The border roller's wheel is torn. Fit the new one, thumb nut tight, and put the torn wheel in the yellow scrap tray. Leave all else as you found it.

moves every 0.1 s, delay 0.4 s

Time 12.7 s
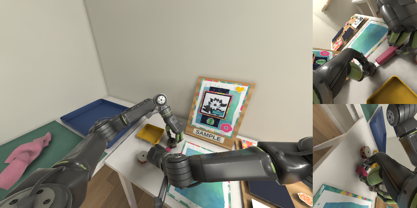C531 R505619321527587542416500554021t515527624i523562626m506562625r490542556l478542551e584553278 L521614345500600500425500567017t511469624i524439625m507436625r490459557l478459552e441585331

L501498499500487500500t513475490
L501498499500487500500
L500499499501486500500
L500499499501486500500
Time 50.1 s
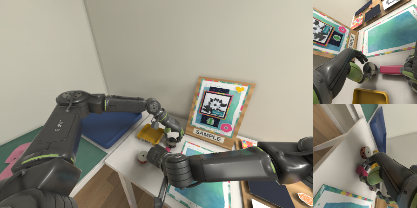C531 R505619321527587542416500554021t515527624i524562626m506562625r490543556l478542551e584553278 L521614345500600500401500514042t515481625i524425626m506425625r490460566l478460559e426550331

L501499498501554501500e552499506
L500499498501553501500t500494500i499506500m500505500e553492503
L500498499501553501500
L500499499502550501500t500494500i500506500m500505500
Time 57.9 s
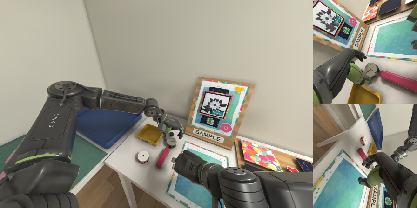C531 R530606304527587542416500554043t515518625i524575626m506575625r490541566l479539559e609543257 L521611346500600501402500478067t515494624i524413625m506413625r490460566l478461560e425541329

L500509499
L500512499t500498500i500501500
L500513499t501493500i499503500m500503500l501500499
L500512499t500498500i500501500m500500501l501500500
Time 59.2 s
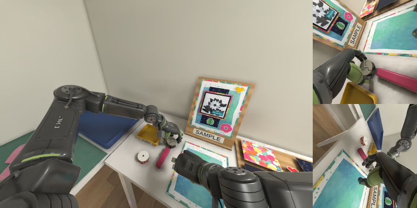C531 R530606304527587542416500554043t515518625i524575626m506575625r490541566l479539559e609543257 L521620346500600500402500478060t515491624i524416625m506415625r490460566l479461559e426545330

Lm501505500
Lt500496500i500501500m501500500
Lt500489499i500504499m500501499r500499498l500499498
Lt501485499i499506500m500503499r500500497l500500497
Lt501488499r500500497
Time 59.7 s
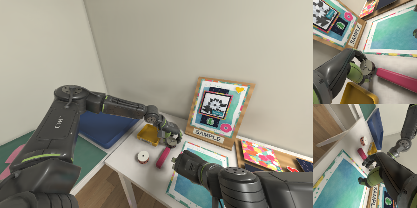C531 R530606304527587542416500554043t515518625i524575626m506575625r490541566l479539559e609543257 L521620346500600500402500478050t515487624i524421625m506423625r490460566l479461559e426545330

Lt501488499i499507500m500506499r500500497l501500497
Lr500500497
Lr500500497l501499498
L500498499r500500497l500500498
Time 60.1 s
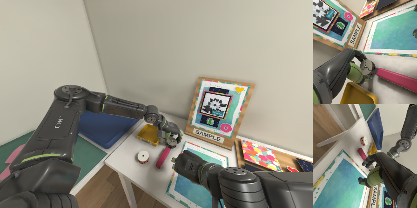C531 R530606304527587542416500554043t515518625i524575626m506575625r490541566l479539559e609543257 L521620346500600500402500478048t515484624i524421625m506422625r490460564l479461557e426545330

L500494499e501495499
L500488499r500499497l500500498
L500481498
L499476499
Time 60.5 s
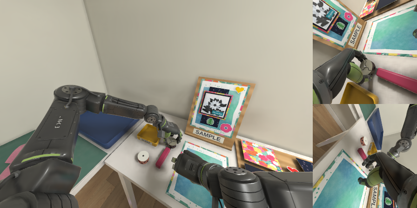C531 R530606304527587542416500554043t515518625i524575626m506575625r490541566l479539559e609543257 L521620346500600500402500478048t515485624i524422626m506422625r490460560l479460554e426545330

L493477502r499499499l500499499
L485481507
L473489514
L463496520r500498499l500499499e473509488
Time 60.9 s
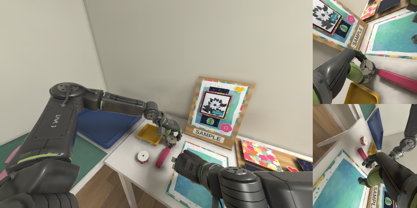C531 R530606304527587542416500554043t515518625i524575626m506575625r490541566l479539559e609543257 L520614346500600501402500478048t515485624i524422626m506422625r490459557l479460552e426542329

L459500523e471510486
L460500522e475512487
L465502519e480512489
L472504515e485509491
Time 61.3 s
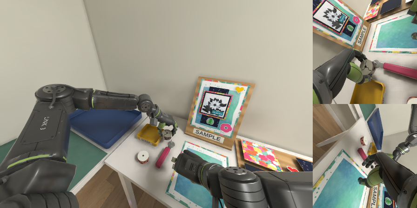C531 R530606304527587542416500554043t515518625i524575626m506575625r490541566l479539559e609543257 L511608351500600500402500478048t515485625i524422626m506422625r490459557l478459551e418543326

L484504508
L495503502
hold
hold
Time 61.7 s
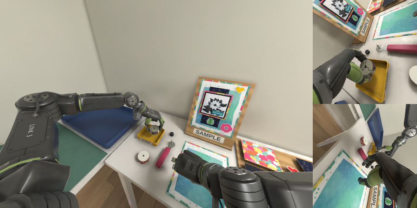C531 R530606304527587542416500554043t515518625i524575626m506575625r490541566l479539559e610543257 L495609360500600500402500478048t515485625i524422626m506422625r490457556l478459551e408548320

hold
L501501499
L501504499
L500509500
L500512500
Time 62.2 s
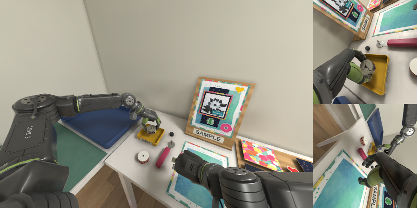C531 R530606304527587542416500554043t515518625i524575626m506575625r490541566l479539559e610543257 L492610362500600500402500478048t515485625i524422626m506422625r490457556l478459551e406549319

L501513499
L501513499
L500510499
L500506499t501491499i500505499m499504499
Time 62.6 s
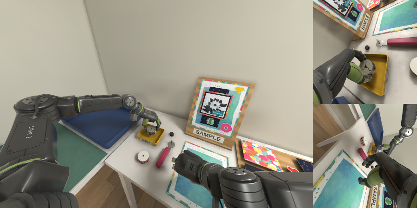C531 R530606304527587542416500554043t515518625i524575626m506575625r490541566l479539559e610543257 L493613362500600500402500478048t515485625i524422626m506422625r490457556l478459551e406550319

L500503499t500497500i500502500m500501500
Lt500501500i500499500m500499500
Lt500503500i500497500m501497500
Lt500505500i500495500m500495500
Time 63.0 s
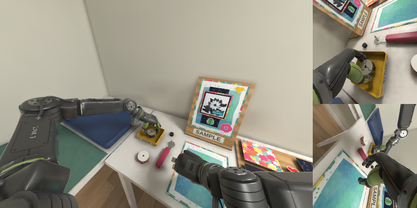C531 R530606304527587542416500554043t515518625i524575626m506575625r490541566l479539559e610543257 L493619362500600500402500478048t515485625i524422626m506422625r490457556l478459551e407552320

Lt500507500i500493500m500493500r500502504l500501503
Lt500505500i500495500m500495500r500501504
Lt500502500i500498500r500502507l501502506
Ll501501503
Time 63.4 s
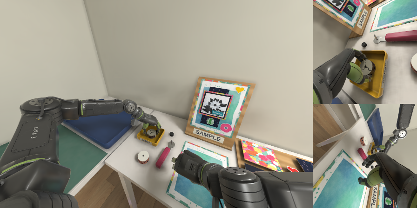C531 R530606304527587542416500554043t515518625i524575626m506575625r490541566l479539559e610543257 L493620362500600500402500478051t515487625i524420626m506421625r490457556l478459551e407552320

L501494498r500500504
L501488498r500500502l500500502
L500481496r500500502l500501502
L498477492l500501502
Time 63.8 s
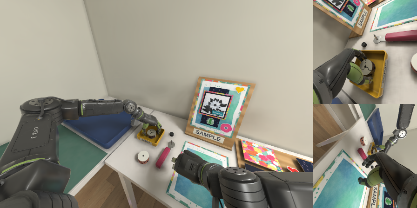C531 R530606304527587542416500554043t515518625i524575626m506575625r490541566l479539559e610543257 L492620362500600500402500478063t515493625i524414626m506415625r490459560l478460554e407552320

L495479478r500500501l500500502e488494489
L493483462t500502500i500498500m500498500
L491490453
L490497450
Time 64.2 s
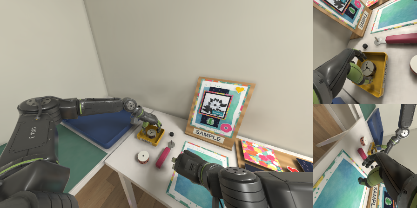C531 R530606304527587542416500554043t515518625i524575626m506575625r490541566l479539559e610543257 L493615362500600500402500478063t515492625i524414626m507415625r490459565l478461558e406551319

L490501449
L491503452
L494505463
L496507474
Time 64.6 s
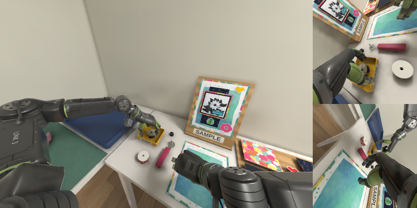C531 R530606304527587542416500554043t515518625i524575626m506575625r490541566l479539559e610543257 L489608348500600501402500478066t515494625i524413626m507413625r490459566l478461559e398551312

L498507487
L500505496
hold
L501500500
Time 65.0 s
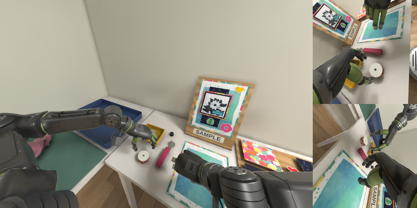C531 R530606304527587542416500554043t515518625i524575626m506575625r490541566l479539559e610543257 L486610329500600501402501478066t515494625i524412626m507413625r490459566l478461559e389557303

hold
hold
L500501500
L499504500
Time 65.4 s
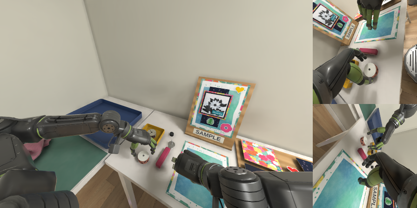C531 R530606304527587542416500554043t515518625i524575626m506575625r490541566l479539559e610543257 L485612325500600500402500478066t515494625i524412626m507413625r490459566l478461559e388558302

L499508500
L499511500t500497500i500503500m500502500
L499512499t500496500i500501500
L500512499t500498500i500502500
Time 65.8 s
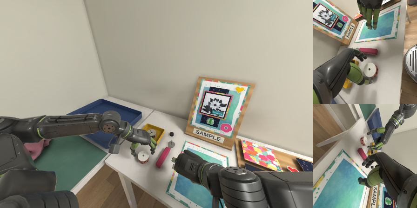C531 R530606304527587542416500554043t515518625i524575626m506575625r490541566l479539559e610543257 L485613325500600500402500478066t515494625i524412626m507413625r490459566l478461559e388558302

L501509499t500497500m500502500
L501505499t500501500i500499500m499500500
L500502499t500496500i500501500m500502500
Lt500501500m500499500
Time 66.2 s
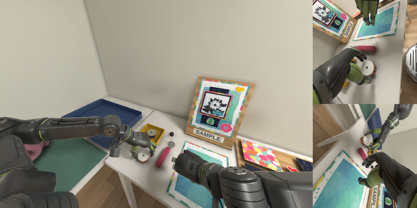C531 R530606304527587542416500554043t515518625i524575626m506575625r490541566l479539559e610543257 L484617326500600500402500478063t515492625i524414626m507414625r490459566l478461559e388559301

Lm501500500
Lt500496500i500504500m500505500
Lt500496500m500505500
Li500504500m500505500
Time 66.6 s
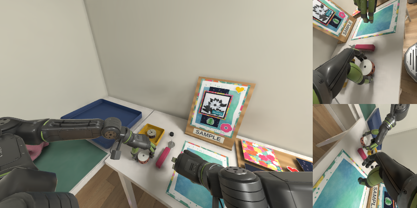C531 R530606304527587542416500554043t515518625i524575626m506575625r490541566l479539559e610543257 L484621326500600500402500478059t515489625i524415626m506416625r490459566l478461559e389559302

Lt500496500i500505500m500505500
L501499499i500505500m500505500
Lt500501500i500505500m500505500
Lt500497499i500501499m500501499
Lt500492499i499502499m500502499r500500499l501500499
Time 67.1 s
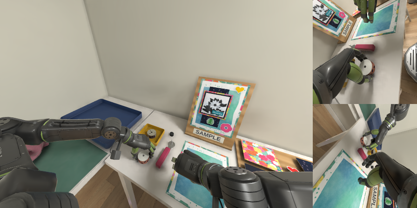C531 R530606304527587542416500554043t515518625i524575626m506575625r490541566l479539559e610543257 L484621326500600500402500478051t515486625i524420626m507421625r490459566l478461559e388559302

Lt501486498i499503499m500503499r500500497l501500497
Li499505500
Lt501488499i500507500m500506499r500500497l501500497
Lm500507499r500500497l501499498
Ll501499498
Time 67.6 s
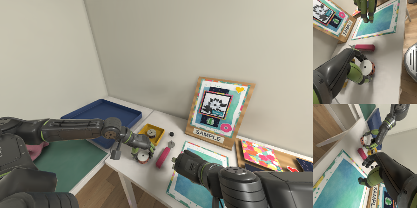C531 R530606304527587542416500554043t515518625i524575626m506575625r490541566l479539559e610543257 L484621326500600500402500478049t515486624i524422625m507423625r490459565l478461559e389559302

Lr500500497l500500498
hold
L500498499r500499497l500500498
L500494499
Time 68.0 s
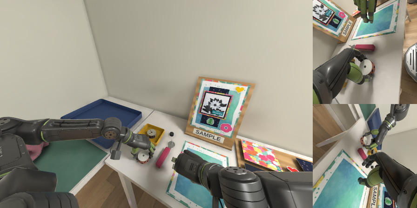C531 R530606304527587542416500554043t515518625i524575626m506575625r490541566l479539559e610543257 L484621326500600500402500478047t515485624i524422626m507423625r490460562l479461556e389559302

L501488499
L504481501r499499498l500499499
L510476504
L524476512
L537479520r500499499l500499499
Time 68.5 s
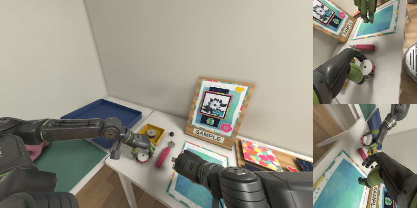C531 R530606304527587542416500554043t515518625i524575626m506575625r490541566l479539559e610543257 L484620326500600500402500478047t515486624i524423626m507424625r490459558l479460553e388559302

L545487525
L547495525e545477536
L547498525
L545499525
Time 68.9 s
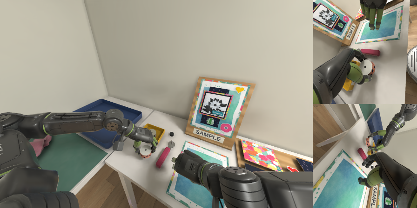C531 R530605304527587542416500554043t515518625i524575626m506575625r490541566l479539559e610543257 L489611329500600501402500478047t515486624i524423626m507424625r490458556l478459552e393556307

L536502519
L525504513
L512503507
L503502502
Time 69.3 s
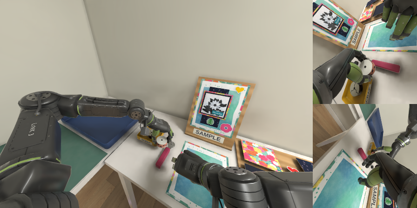C531 R530606304527587542416500554043t515518625i524575626m506575625r490541566l479539559e610543257 L507608338500600500402500478047t515486624i524423626m507424625r490457556l478458551e412546323

hold
hold
hold
L500501499
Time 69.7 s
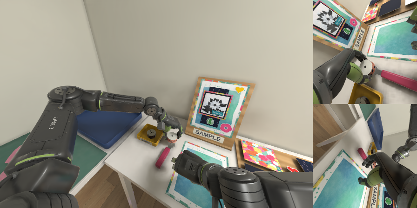C531 R529606304527587542416500554043t515518625i524575626m506575625r490541566l479539559e609543257 L521610346500600500402500478047t515485624i524423626m507424625r490457556l478458551e423545329

L501503499
L501504499
L500505499
L500505499
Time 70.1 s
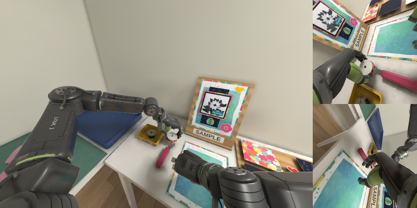C531 R530606304527587542416500554043t515518625i524575626m506575625r490541566l479539559e609543257 L521610346500600500402500478047t515485624i524423626m507424625r490457556l478458551e424546329

L500504499
L500503499
L500503499e501498500
L501502499
